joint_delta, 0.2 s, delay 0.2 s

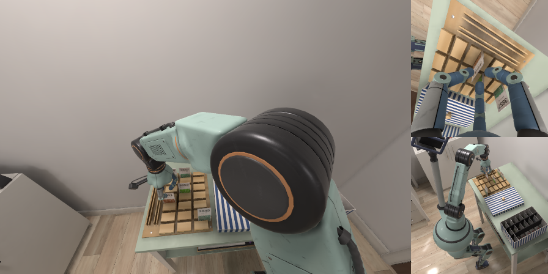R joints -43 23 93 -9 57 48, 369 343 92, 0 -1 -100, 100 -1 0, 24, tips 0 -20 147, 17 10 147, -17 11 146. Torso joints 189. Base. Camera 63 204 622, 77 -6 -64, -8 -100 0

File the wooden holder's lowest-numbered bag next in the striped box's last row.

R503513512500471501499t500500499i500500500m501500500 B500500500
